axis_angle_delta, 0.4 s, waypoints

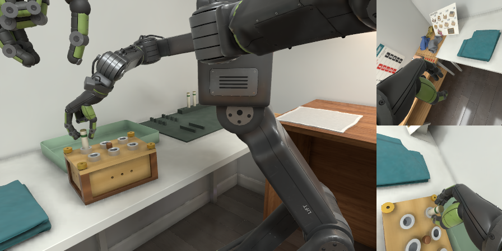R 453 95 924, 2 -3 -100, 100 9 2, 28, tips 15 25 125, 24 67 125, 6 69 125, -10 41 63, -22 40 57. L 204 480 1177, 1 0 -100, -94 -34 -1, 34, tips 15 -22 125, 24 -71 125, 6 -71 125, -10 -40 66, -21 -39 59. Base. Camera -26 768 1192, 22 -92 -31, -97 -22 -3

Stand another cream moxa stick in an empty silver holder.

right position: 0.3 -5.1 3.3; rotation: 0.12 -0.17 -0.98 0.5; gripper: 3.0; thumb: 0.0 -0.1 0.0; index: 0.0 0.2 0.0; middle: 0.0 0.0 0.0; ring: 0.0 0.0 0.2; little: 0.0 0.0 0.2
left position: 0.0 0.0 0.0; rotation: 0.62 -0.79 -0.04 0.1; gripper: 3.4; thumb: 0.1 0.0 0.0; index: 0.0 0.0 0.0; middle: 0.0 0.0 0.0; ring: 0.0 0.0 0.0; little: 0.0 0.0 0.0
base: 0.0 0.0 0.0
